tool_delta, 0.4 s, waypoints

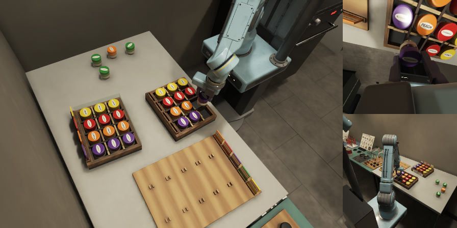R 211 738 561, 0 100 0, -87 0 49, 41. Base. Camera 861, 8 84 54, 100 -9 0

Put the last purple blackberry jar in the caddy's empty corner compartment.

R512474505500500498490 B500500500
